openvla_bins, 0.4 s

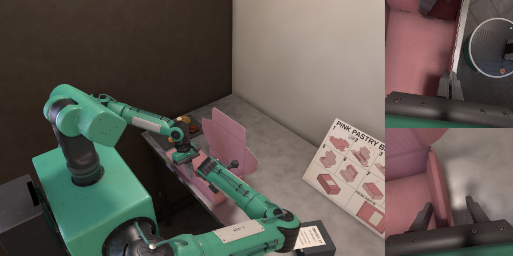R 149 270 1359, 41 56 72, 54 49 -69, 68. L -6 202 1431, 24 91 34, -82 37 -43, 3. Base. Camera 1083, -7 -79 -61

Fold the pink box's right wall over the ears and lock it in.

128 129 129 127 128 127 38 128 128 128 128 128 128 0 128 128 128
